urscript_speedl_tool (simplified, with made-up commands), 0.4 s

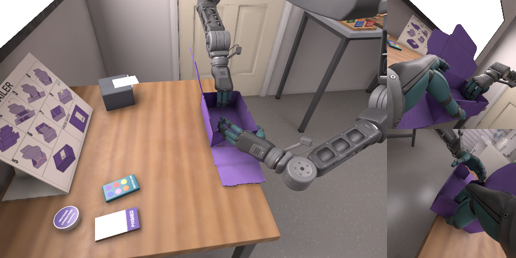R 128 519 698, 0 100 1, 15 1 -99, 5, tips 16 34 122, 21 53 125, 4 54 124, -12 62 121. L 161 474 522, -16 19 97, 95 31 10, 96, tips 15 18 120, 21 -112 121, 5 -113 121, -9 -110 120. Base. Camera 1275, 2 69 72, 100 -2 0

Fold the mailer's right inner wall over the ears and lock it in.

right: speedl(in_tool([0.000, -0.006, 0.002, -0.01, 0.00, 0.01]), a=5)
right: rq_move(255)
right: set_thumb([0.001, 0.020, -0.006])
right: set_index([-0.002, -0.013, -0.003])
right: set_middle([-0.001, -0.012, -0.001])
right: set_ring([0.000, -0.003, -0.001])
left: speedl(in_tool([-0.012, 0.005, 0.005, -0.03, 0.02, -0.07]), a=5)
left: rq_move(0)
left: set_thumb([0.000, 0.000, 0.000])
left: set_index([0.000, 0.000, 0.000])
left: set_middle([0.000, 0.000, 0.000])
left: set_ring([0.000, 0.000, 0.000])
set_base([0.000, 0.000, 0.000])
